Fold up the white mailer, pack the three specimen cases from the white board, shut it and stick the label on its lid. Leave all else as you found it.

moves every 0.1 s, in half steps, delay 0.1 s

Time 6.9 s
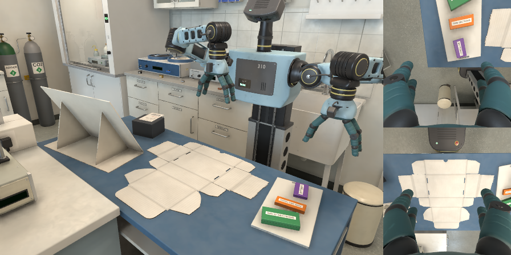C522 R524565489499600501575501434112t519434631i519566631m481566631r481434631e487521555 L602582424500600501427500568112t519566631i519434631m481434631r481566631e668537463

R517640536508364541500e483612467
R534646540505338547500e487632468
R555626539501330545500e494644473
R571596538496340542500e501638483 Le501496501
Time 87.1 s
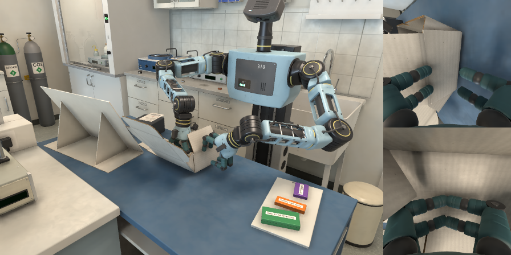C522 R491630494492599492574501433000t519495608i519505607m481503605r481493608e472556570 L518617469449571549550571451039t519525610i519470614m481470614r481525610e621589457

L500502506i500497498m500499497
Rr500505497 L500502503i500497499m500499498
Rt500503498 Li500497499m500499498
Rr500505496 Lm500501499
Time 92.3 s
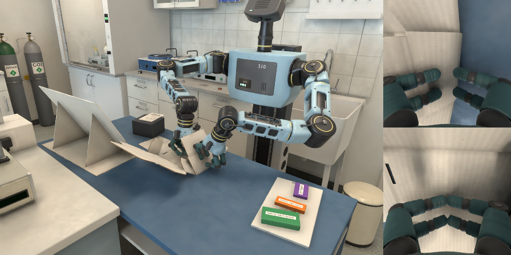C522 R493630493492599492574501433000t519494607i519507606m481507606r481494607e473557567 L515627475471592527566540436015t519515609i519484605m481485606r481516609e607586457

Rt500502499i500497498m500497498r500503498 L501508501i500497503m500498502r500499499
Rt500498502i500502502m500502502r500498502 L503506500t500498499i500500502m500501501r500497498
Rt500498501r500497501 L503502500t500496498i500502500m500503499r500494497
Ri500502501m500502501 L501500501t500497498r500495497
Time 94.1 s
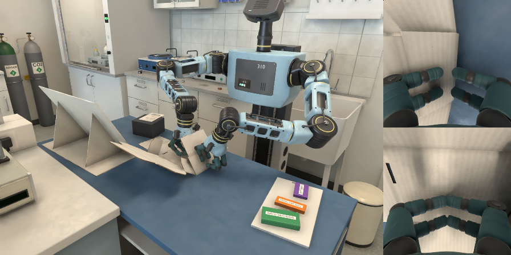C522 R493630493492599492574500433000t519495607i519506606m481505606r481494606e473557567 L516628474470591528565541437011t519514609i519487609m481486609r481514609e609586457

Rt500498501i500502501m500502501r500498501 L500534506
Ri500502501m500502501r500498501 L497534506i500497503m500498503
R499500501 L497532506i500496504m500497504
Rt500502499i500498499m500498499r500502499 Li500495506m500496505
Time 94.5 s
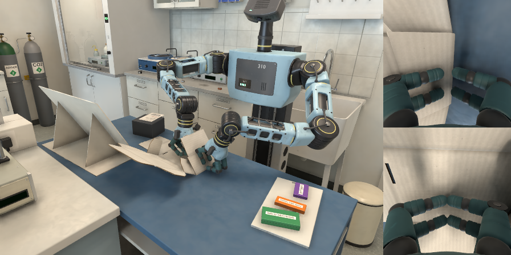C522 R493630492492599492574501433000t519493608i519507607m481507607r481492608e473557567 L517630474468590530565543437010t519514609i519488606m481488606r481514609e610588458

Rt500505497i500493495m500493495r500507495
Rt500507495i500490492m500491493r500509492 L495524510i500495507m500495506
Rt500504497i500494495m500494496r500506495 Li500494508m500494507
Rt500500499i500499500m500499500r500501500 Li500494509
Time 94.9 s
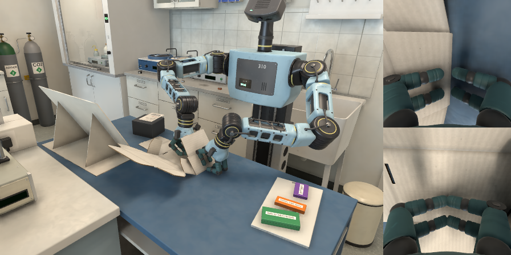C522 R493630492492599492574501433000t519494607i519506606m481506606r481494607e473557567 L517631473468590530564544437010t519514609i519488606m481488606r481514609e610588458

Rt500498501i500502501m500503501r500498501 Li500493509m500493508
Ri500502501m500503501r500498501 L495516510t500508500i500483509m500484508r500508500
L497494508t500511501i500477509m500478508r500511501
Rt500501500i500498499m500498499r500502499 L497466506499500496500i500474508m500475507r500510500
Rt500504497i500494495m500492495r500507495 L501444501504502504500i500474508m500476507
Rt500506495i500491493m500489493r500510493 L513434493511502512500t500502500i500477506m500479505
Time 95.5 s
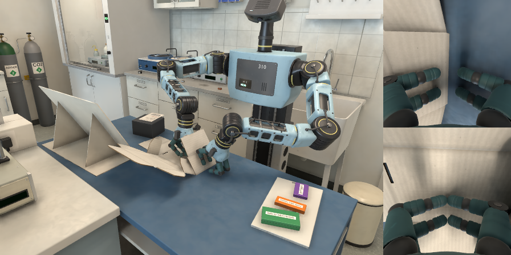C522 R493630492492599492574501433000t519493608i519508607m481508607r481492608e473557567 L518630473469590530565543438027t519523610i519480609m481480609r481523610e610588457

Rt500504497i500494496m500493496r500507496 L532436476516500518500
Rt500500501i500500501m500499500r500501499 L550438457519500521500i500487501m500492500
Rt500498502i500503502m500502501r500498501 L564448443519500521500i500490498m500502496
Rt500498501 L570456435515500516500i500494497m500505495
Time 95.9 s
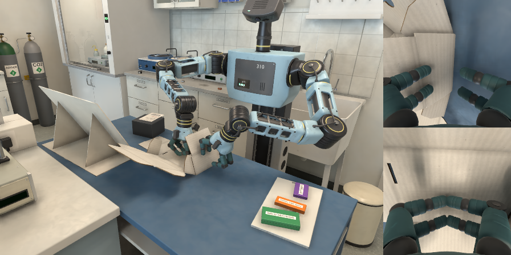C522 R492630493492599492574500433000t519494607i519506606m481506607r481494607e473557568 L520620470462585536561552441041t519525610i519468615m481469614r481525609e617586455

L572466433510500510500i500503495m500504496
Rt500503498i500496497m500496497r500504497 L570472435i500505495m500502498
Rt500507495i500491493m500492493r500509493 L562480443499500499500
Rt500507495i500490493m500491493r500509493 L548486455497502494500i500502498
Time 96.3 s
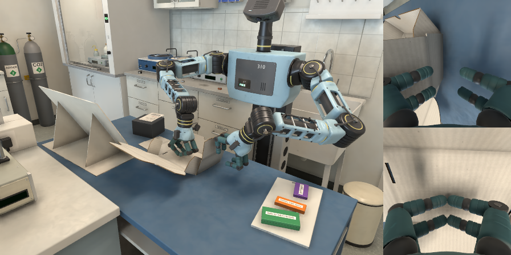C522 R492630492492599492574501433000t519493608i519508607m481507607r481493607e473557567 L532614459456579542557561445036t519525610i519473611m481474610r481525609e629583454

Rt500504497i500494496m500495496r500505496 L532492473
Rt500500501i500499500m500500501r500500499
Rt500498502i500503502m500503502r500497502 L507498496497500497500
Rt500498501r500498501
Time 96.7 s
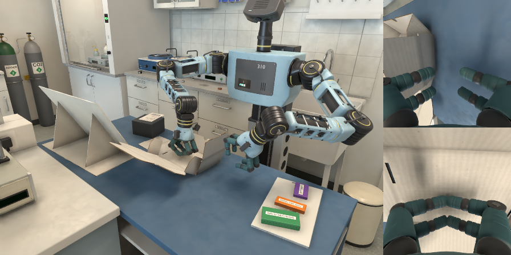C522 R493630492492599492574501433000t519495607i519506606m481505606r481494606e473557567 L538612454458581541558559444035t519525610i519475609m481475610r481525609e633581453

hold
Rt500501498i500498498m500498498r500502498
R500500503501500499500t500505496i500493495m500493495r500507495 L504498507t500496500i500505500m500504500r500495500
R500502503504502496500t500507495i500490493m500490493r500510493 L519496521
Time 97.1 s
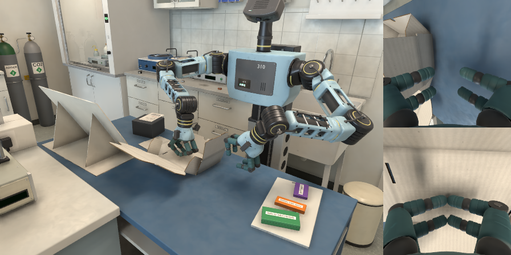C522 R492630492492599492574501433000t519493607i519507607m481507607r481493607e473557567 L538612453459581541558558443034t519525610i519475609m481475610r481525609e633581453

R501506501507506490500t500504498i500494496m500494496r500507496 L538494538t500496500i500505500m500504500r500495500e547486503
R501508501510508488500t500500501i500499500m500499500r500501500 L564492560t500494500i500505500m500506500r500495500
R503510503512508486500t500498502i500502502m500502502r500498502 L585490577i500505500r500495500
R503516503i500502501m500502501 L597488590t500494500i500505500m500506500r500495500
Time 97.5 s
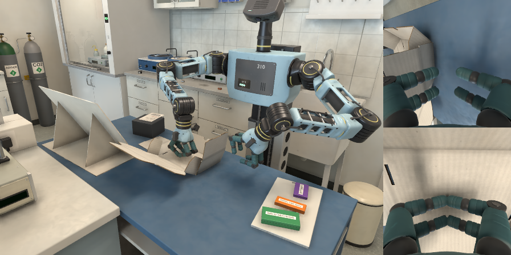C522 R492631492497600497572500431000t519494608i519506607m481506607r481494607e474557566 L544611459458582540559558443021t519519610i519481609m481481610r481519609e640579453

R501520501t500499500 L600492593497500503500t500494500i500505500m500506500r500495500
Rt500502498i500498498m500498498r500502498 L593500586486500508500t500494500i500505500m500505500r500495500
R503510500t500505496i500493495m500493495r500507495 L581512572470498514500t500494500i500505500m500506500r500495500
R513506491500500500500t500507496i500490493m500490493r500510493 L557522553460500518500t500494500i500505500m500505500r500495500
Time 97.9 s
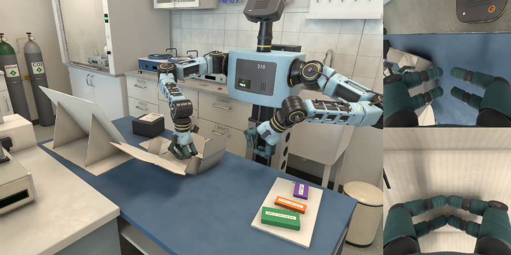C522 R493633493500600500571500430000t519494607i519507607m481507607r481493607e474559565 L559610472455582535558557441008t519511610i519487609m481487610r481513609e658569457

R522504480 L534518534465500516500t500494500i500505500m500506500r500495500
R521502481 L515510519480502511500i500505500m500506500r500495500
Rm500491495 Li500505500r500495500
R506502495i500491495 Lt500497498i500504498m500503498r500497498
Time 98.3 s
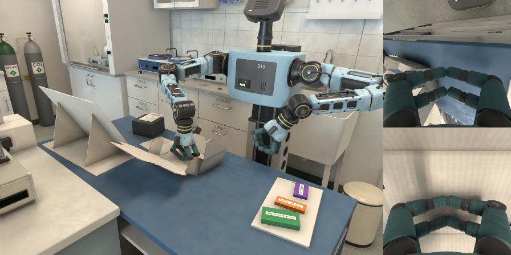C522 R495634490500600500571500430000t519495606i519506606m481505606r481495606e476560562 L565613477449583521554550432000t519506610i519492610m481493610r481507609e668553462

Rt500506497 L501500501
Ri500491494r500509494 Lm500503497
Rt500507497i500490494m500491494 Lr500498498
R506504497
R525504480 L500500500i500502498
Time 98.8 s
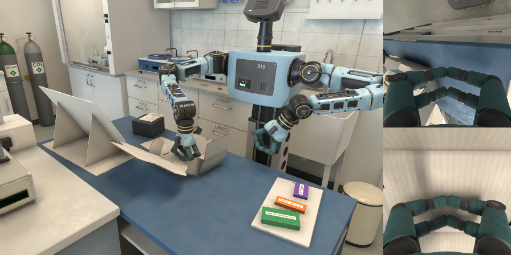C522 R496633489500600500571500430000t519495607i519506607m481505607r481495607e476560561 L565613477448583521553550432000t519505610i519493610m481494609r481507609e668552462

R541504462 L499500501499500501500
R540504463 Lt500499499m500502499
hold
L501500501i500502498
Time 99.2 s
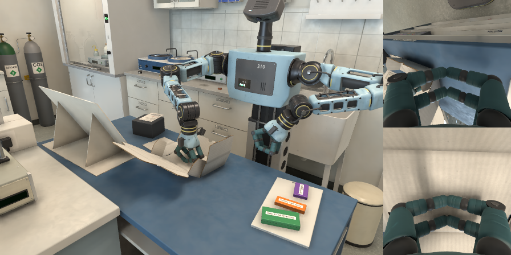C522 R500633485500600500571500430000t519495607i519505607m481505607r481494607e479561557 L565613477448583520553550432000t519505609i519492609m481494609r481507609e668552462

Lt500499498m500502498
hold
Rr500510493
R500500503500502500500t500506496i500491493r500509493 Lt500499499
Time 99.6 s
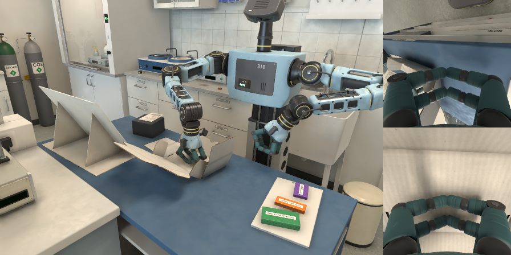C522 R502633484500600500571500430000t519495607i519505607m481505607r481494607e480561555 L565614476448583520553550432000t519505609i519493609m481494609r481507609e668552462

R498482504500506500500t500500499i500497497m500498497r500503497 L496500504m500501499
R496464504499510501500t500489501i500509501m500510501r500491501e494478503 Lr500499499
R496464504t500485501i500516502m500517502r500484502 Li500501499
Rt500485501i500515502r500485502
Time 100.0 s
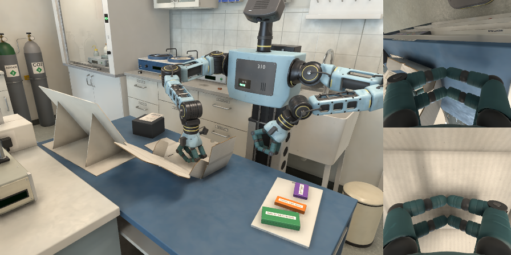C522 R501630484500600500569500428004t519489608i519509608m481510608r481491607e480560556 L564614476448583520553550432000t519505609i519493609m481494609r481507609e668553462

R500490506i500510501r500490501
L500500503
hold
hold
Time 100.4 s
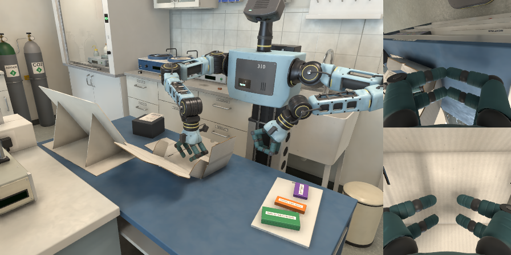C522 R501628484500600500568500427028t519477609i519522609m481522609r481478609e479558556 L564614477448583520553550432000t519505609i519492609m481494609r481507609e668553462

R487458512 L492520512499504490500r500498499
R475422520 L482540525499506479500
R461412528 L457550551498506474500
R453426532503500500500 L433548575495504480500
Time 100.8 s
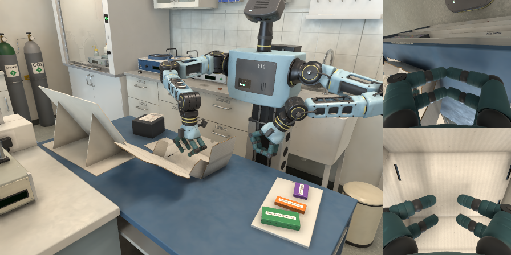C522 R499622486500600499568500427029t519477609i519522609m481522609r481478609e478556558 L563618479453586522555547431000t519505609i519492609m481494609r481507608e666559461

R448442532 L413536594493502490500m500502499
R445450532 L403524607492502500500
R441464533 L399516612488500508500
R435478533e483488538 L398514614484500515500
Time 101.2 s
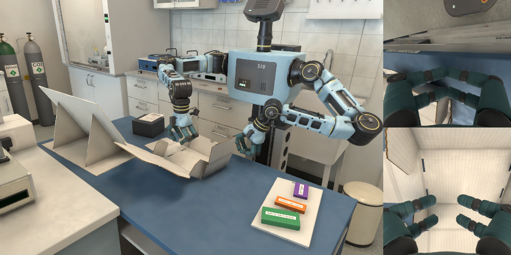C522 R491612490500600500568500427029t519477609i519522609m481522609r481478609e474551564 L550624492459589520556542428000t519505609i519492609m481494609r481507609e648585460

R432488533500500500500e484490536 L397516609478500523500
R432496533e486494535 L394518606473500530500
R442510532e487500533 L389520598470500533500
R456528529 L388522588472500531500
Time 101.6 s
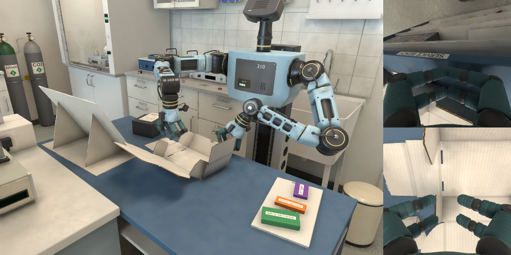C522 R480610495500600500568500427029t519477609i519522609m481522609r481478609e472550570 L533627509449586509552539424000t519505609i519492609m481494609r481507609e627600467

R477546522 L401520567476500527500
R490556512 L422518548482502522500
R500552506 L451512526
R501542501
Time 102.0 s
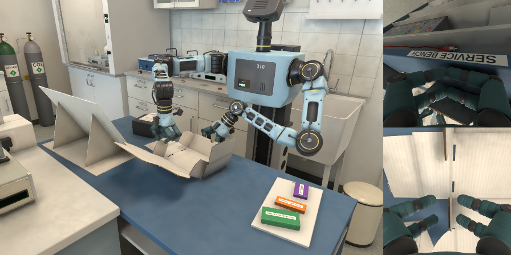C522 R476617498500600500568500427029t519477609i519522609m481522609r481478609e470552574 L517630519438579499546535419000t519505608i519492609m481494609r481507609e612607476

R503526500 L493504504498500504500t500499500i500503498m500503498r500497498
Lt500497498i500506495m500507495r500494495
Lt500496497i500508494m500509493r500492494
Rt500505500i500495500m500495500r500505500 Lm500508493r500492494
